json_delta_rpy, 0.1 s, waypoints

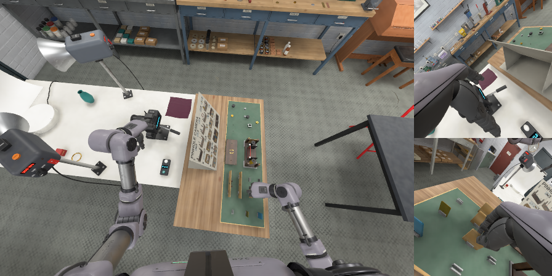R 194 -266 81, 1 5 -100, 7 100 5, 0, tips 15 39 124, 21 55 125, 5 52 126, -11 40 63, -27 37 57. L 480 270 319, 0 0 -100, -94 34 0, 96, tips 15 12 123, 26 -105 124, 5 -106 125, -16 -106 122, -40 -102 103. Base. Head -3 69. Camera 216 -3 939, 36 -2 -93, -5 -100 0

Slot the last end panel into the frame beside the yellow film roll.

{"right": {"position": {"x": 0.0, "y": 0.0, "z": 16.4}, "rotation": {"roll": 0.0, "pitch": 0.5, "yaw": 0.0}, "thumb": {"thumb_x": 1.8, "thumb_y": 12.2, "thumb_z": -3.7}, "index": {"index_x": 0.0, "index_y": -5.1, "index_z": -1.8}, "middle": {"middle_x": 0.0, "middle_y": -7.0, "middle_z": -3.0}, "ring": {"ring_x": 0.0, "ring_y": 0.0, "ring_z": -2.0}, "little": {"little_x": 0.0, "little_y": 0.0, "little_z": -1.6}}, "left": {"position": {"x": 0.3, "y": 0.8, "z": 0.0}, "rotation": {"roll": -0.2, "pitch": 0.2, "yaw": 0.6}}, "base": {"forward": -0.1, "left": 0.1, "turn_left": 0.0}, "head": {"pan": -0.6, "tilt": -0.1}}
